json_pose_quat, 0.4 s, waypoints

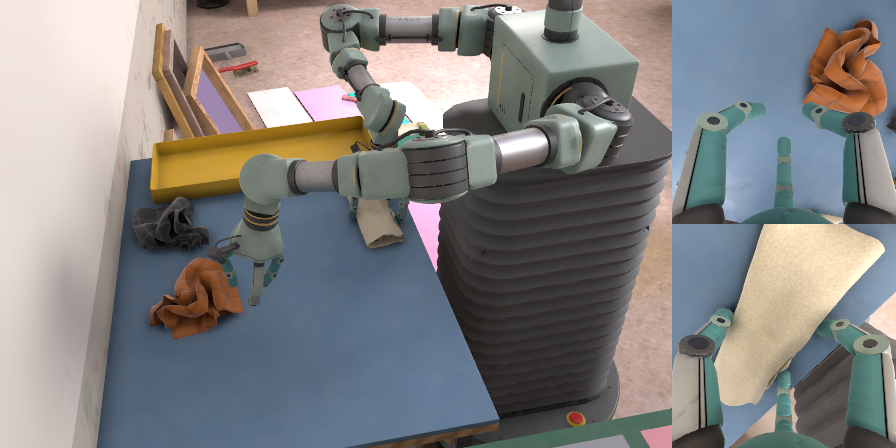R 359 -69 17, 3 0 -100, -100 -5 -3, 96, tips 0 -70 150, 42 24 146, -42 24 146. L 670 231 111, 24 0 -97, 87 -45 21, 49, tips 0 32 147, 28 -16 146, -28 -16 146. Base. Camera 619 1151 961, -10 -78 -62, -98 16 -5
{"right": {"position": [0.359, -0.069, 0.017], "rotation": [0.008, -0.726, 0.688, -0.012], "gripper": 0.096, "thumb": [0.000, -0.070, 0.150], "index": [0.042, 0.024, 0.146], "middle": [-0.042, 0.024, 0.146]}, "left": {"position": [0.670, 0.231, 0.111], "rotation": [0.063, 0.846, 0.520, 0.101], "gripper": 0.049, "thumb": [0.000, 0.032, 0.147], "index": [0.028, -0.016, 0.146], "middle": [-0.028, -0.016, 0.146]}, "base": [0.000, 0.000, 0.000]}

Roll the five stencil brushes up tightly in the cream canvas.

{"right": {"gripper": 0.076, "thumb": [0.000, -0.038, 0.151]}}
